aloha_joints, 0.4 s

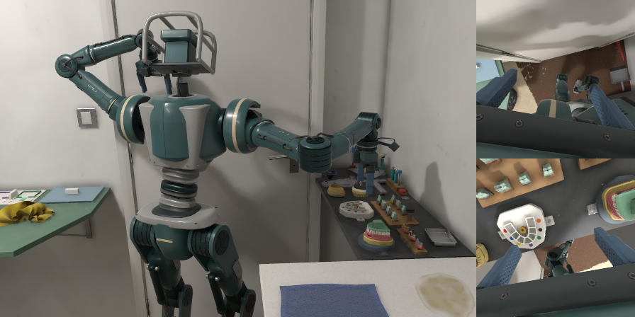R joints 99 127 -91 111 -93 97 -126, 166 -589 138, 0 0 -100, -94 -35 0, 110. L joints 14 126 56 130 148 -100 61, 194 221 422, 31 6 -95, -3 -100 -7, 110. Torso joints 470. Base. Camera -1175 -743 632, 87 40 -29, 41 -91 -3
[0.250, 2.198, 0.982, 2.262, 2.585, -1.739, 1.060, 1.00, 1.725, 2.208, -1.593, 1.938, -1.622, 1.697, -2.204, 1.00, 0.470, 0.000, 0.000, 0.000]

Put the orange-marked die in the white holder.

[0.251, 2.202, 0.984, 2.261, 2.588, -1.738, 1.061, 1.00, 1.726, 2.211, -1.594, 1.936, -1.622, 1.695, -2.208, 1.00, 0.470, 0.021, 0.013, 0.079]
